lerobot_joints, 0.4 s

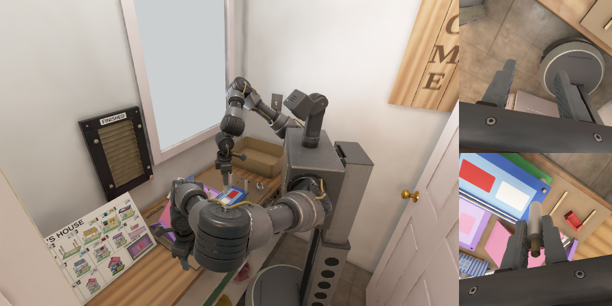R joints 129 2 -108 116 -58 28 7, 396 -13 305, 0 0 -100, -31 95 0, 17. L joints 127 51 -128 120 -72 16 -32, 448 369 242, 0 -1 -100, -11 -99 1, 46. Torso joints 760. Base. Camera 217 827 924, 16 -86 -48, -98 -18 -1
{"right_j1.pos": 129.1, "right_j2.pos": 1.8, "right_j3.pos": -108.3, "right_j4.pos": 115.5, "right_j5.pos": -57.6, "right_j6.pos": 28.4, "right_j7.pos": 7.2, "right_grip.pos": 15, "left_j1.pos": 126.8, "left_j2.pos": 50.8, "left_j3.pos": -127.7, "left_j4.pos": 119.8, "left_j5.pos": -72.0, "left_j6.pos": 15.7, "left_j7.pos": -32.1, "left_grip.pos": 42, "t1.pos": 760.4, "forward.pos": 0.0, "left.pos": 0.0, "turn_left.pos": 0.0}

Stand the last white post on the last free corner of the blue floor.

{"right_j1.pos": 120.2, "right_j2.pos": -3.7, "right_j3.pos": -113.0, "right_j4.pos": 114.3, "right_j5.pos": -55.3, "right_j6.pos": 17.7, "right_j7.pos": 9.0, "right_grip.pos": 8, "left_j1.pos": 126.9, "left_j2.pos": 51.0, "left_j3.pos": -127.7, "left_j4.pos": 119.9, "left_j5.pos": -72.0, "left_j6.pos": 15.7, "left_j7.pos": -32.1, "left_grip.pos": 42, "t1.pos": 760.4, "forward.pos": 0.0, "left.pos": 0.0, "turn_left.pos": 0.0}
